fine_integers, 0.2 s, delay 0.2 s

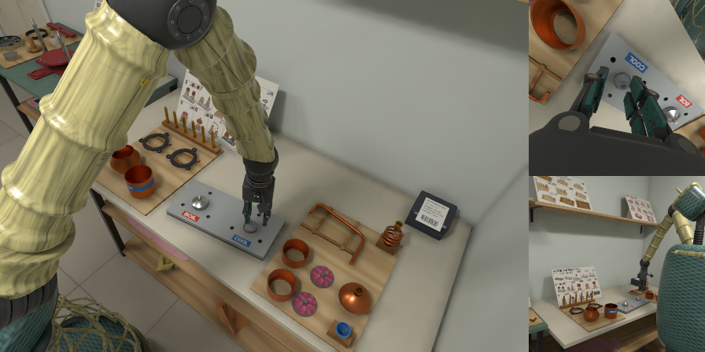R 569 -436 124, 1 1 -100, -33 94 0, 38. Base. Camera 30 -694 913, 63 28 -72, 46 -89 5
56932,-43563,12392,-5278,30854,98,3775,0,0,0

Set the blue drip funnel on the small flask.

53302,-51609,12925,-801,31337,29,4388,3,0,3
